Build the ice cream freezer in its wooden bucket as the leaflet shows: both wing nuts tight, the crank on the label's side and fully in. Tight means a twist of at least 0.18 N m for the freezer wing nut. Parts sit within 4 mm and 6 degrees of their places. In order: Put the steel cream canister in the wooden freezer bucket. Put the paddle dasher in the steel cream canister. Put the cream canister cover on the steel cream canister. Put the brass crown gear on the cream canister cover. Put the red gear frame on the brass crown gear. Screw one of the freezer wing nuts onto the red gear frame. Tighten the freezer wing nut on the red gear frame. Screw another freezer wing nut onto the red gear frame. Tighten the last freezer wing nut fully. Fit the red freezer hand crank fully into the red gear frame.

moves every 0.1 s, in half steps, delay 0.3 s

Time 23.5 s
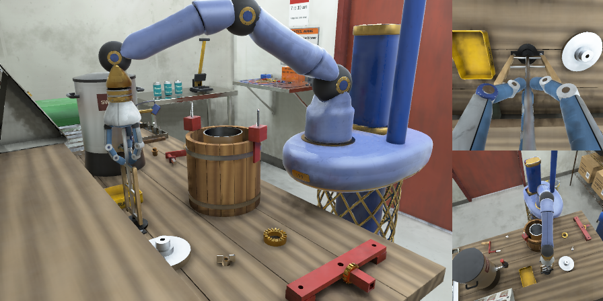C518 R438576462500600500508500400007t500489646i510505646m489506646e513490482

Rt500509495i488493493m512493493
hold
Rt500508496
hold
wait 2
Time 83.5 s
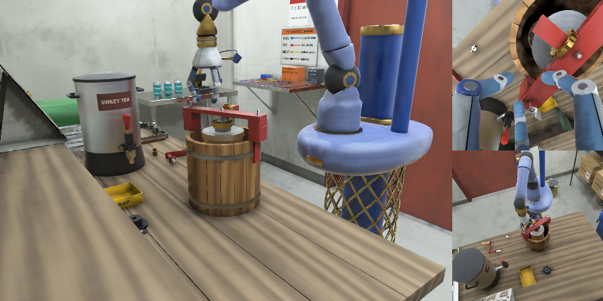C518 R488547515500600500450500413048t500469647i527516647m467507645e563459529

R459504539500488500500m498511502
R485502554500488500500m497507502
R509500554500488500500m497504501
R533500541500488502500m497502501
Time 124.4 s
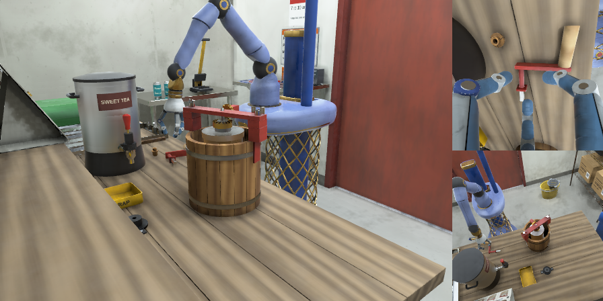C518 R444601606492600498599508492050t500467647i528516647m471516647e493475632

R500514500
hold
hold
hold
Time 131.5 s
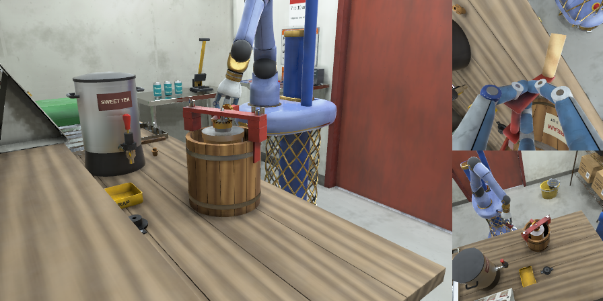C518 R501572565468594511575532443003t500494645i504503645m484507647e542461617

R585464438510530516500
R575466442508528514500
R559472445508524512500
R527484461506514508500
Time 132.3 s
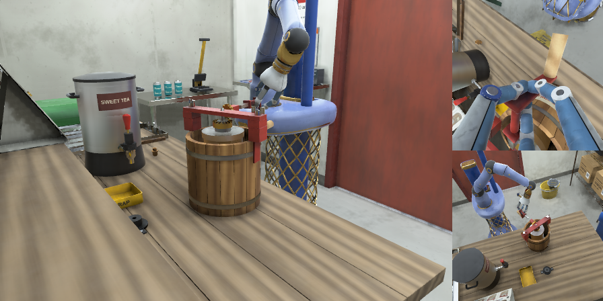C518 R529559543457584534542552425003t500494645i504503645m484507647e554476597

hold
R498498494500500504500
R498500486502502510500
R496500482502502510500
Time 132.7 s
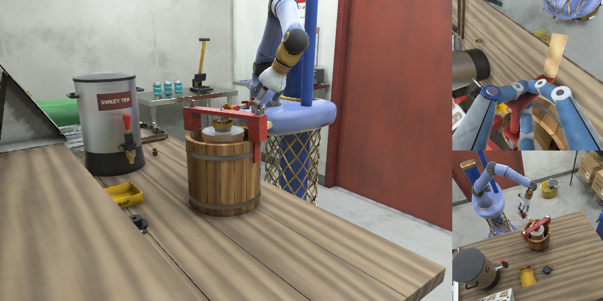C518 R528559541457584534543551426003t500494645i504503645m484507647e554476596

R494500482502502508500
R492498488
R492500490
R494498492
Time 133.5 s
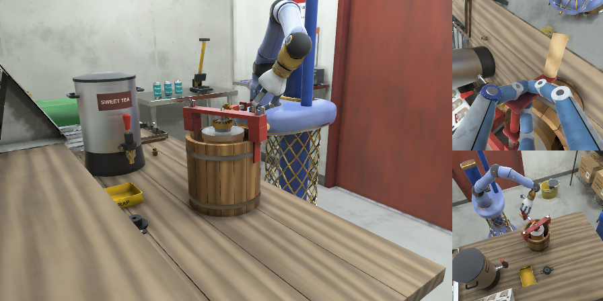C518 R526560536453581536538555426003t500494645i504503645m484507647e555482591

hold
hold
R494496492
R488496482
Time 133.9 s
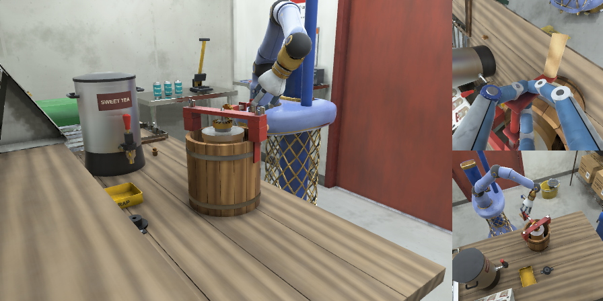C518 R525560536452580536537555426003t500494645i504503645m484507647e555483591

R483498474
R479498471
R483496476
R488498482
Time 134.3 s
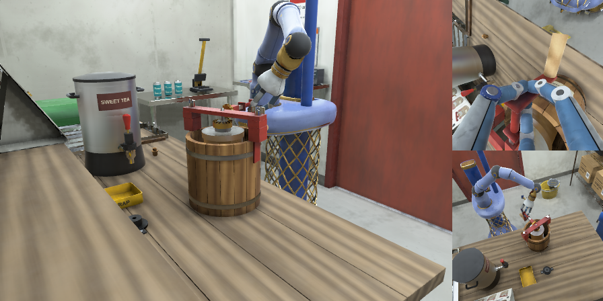C518 R524560533452580536537555426003t500494645i504503645m484507647e554485588

R494498492
hold
hold
R498498500t500516489i478487481m527486481
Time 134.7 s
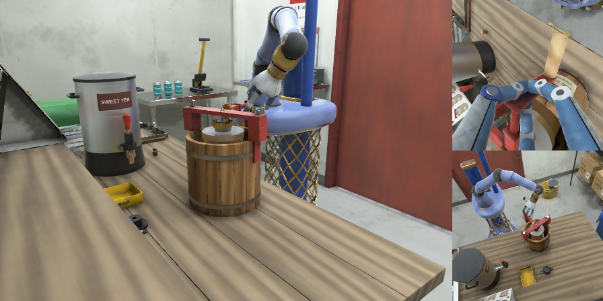C518 R520560529452580536537556426003t500494645i504503645m484507647e553489585

Rt500501496i495496493m513494491
Rt500487500i514508500m497504498
Rt500482501i521512502m490508500
Rt500479502i521513503m489509501
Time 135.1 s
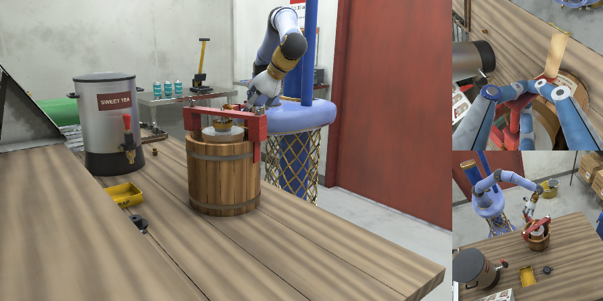C518 R520560529452580536537555426003t500494645i504503645m484507647e553489585

Rt500484502i513507502
Rt500493501i505503501m497502501
Rt500499500i501500500
hold
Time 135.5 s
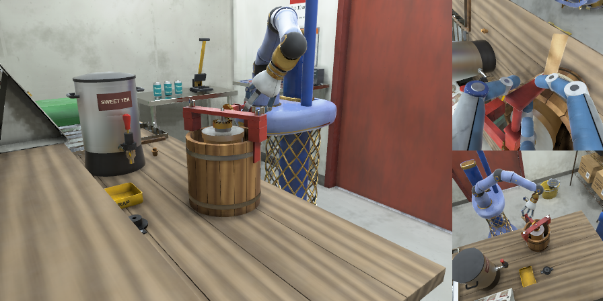C518 R520560529452580536537555426039t500473646i524514646m475515646e553489585

R500500500
R504502500t500501500
R508504500
R512502498
R512492496
R516476490
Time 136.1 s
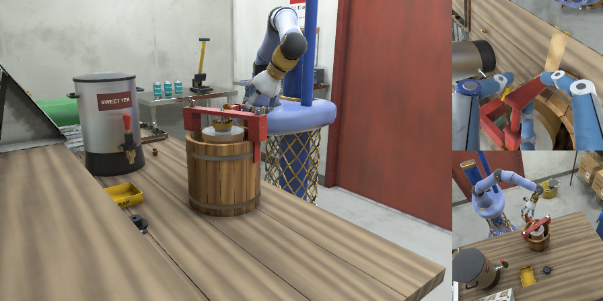C518 R521560529452580536537555426044t500470646i526515647m474515647e553489585

R524460483
R528442485494498496500
R528426491486496492500
R526410503478496489500
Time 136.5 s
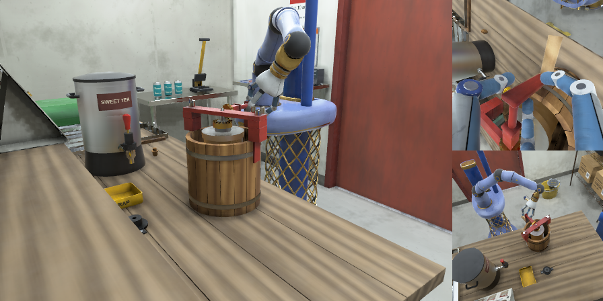C518 R524557527452580535537555426044t500470646i526515647m474515647e554491585

R524404507472496487500
R520410508474496487500
R516422508478496487500e499448554
R512440506482498490500
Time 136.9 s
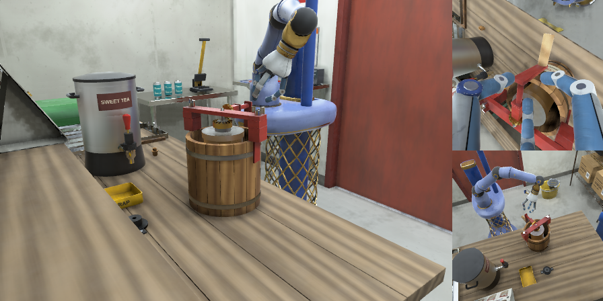C518 R530541525456586525542544421044t500470646i526515647m474515647e554479593

R508460504488498494500
R504480502494500498500
R502492500
R500498500500500500500
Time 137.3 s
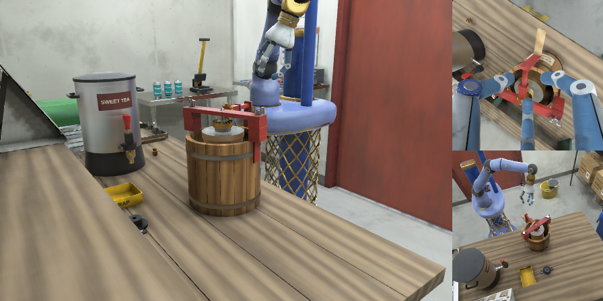C518 R533527526463592510547528416044t500470646i526515647m474515647e554471602

hold
hold
hold
hold
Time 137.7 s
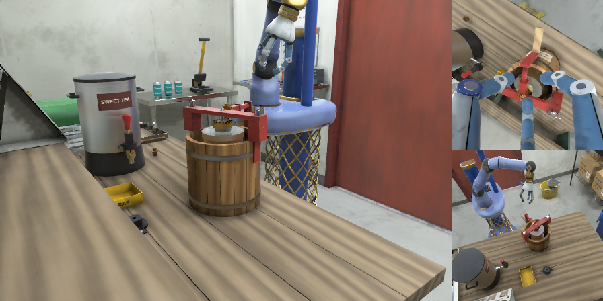C518 R533525527463593508547526416044t500470646i526515647m474515647e554470603

hold
hold
hold
hold
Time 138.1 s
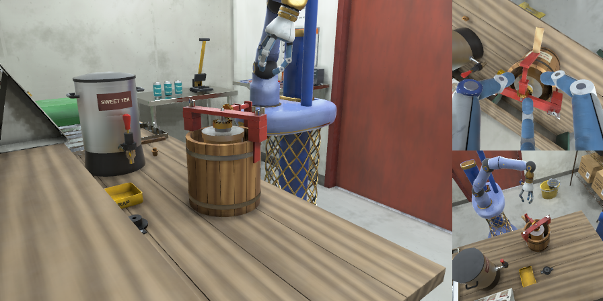C518 R533525527463593508547526416044t500470646i526515647m474515647e554470603

hold
hold
hold
hold
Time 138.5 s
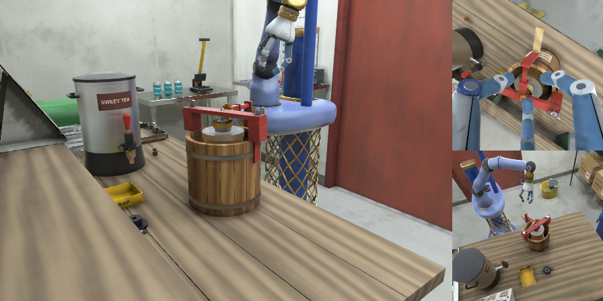C518 R533525527463593508547526416044t500470646i526515647m474515647e554470603

done
